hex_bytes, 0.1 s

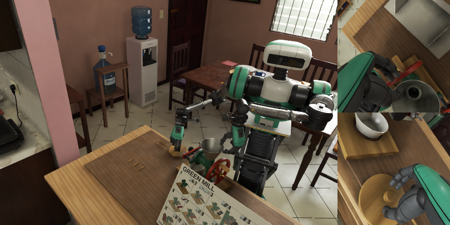R 101 977 1185, 0 100 1, -26 1 -97, 44, tips 15 18 124, 23 76 125, 6 76 125, -10 40 66, -22 39 60. L 288 720 883, -40 83 38, -44 -54 72, 22, tips 15 -28 124, 24 -65 126, 6 -65 125, -10 -40 66, -22 -39 59. Base. Camera 1026, 2 52 85, 100 -4 0

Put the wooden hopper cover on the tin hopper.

8008058078008008008C2800800800800800800800800800800800800800800800800800800800800800C58800800800800800800800800800800800800800800800800800800
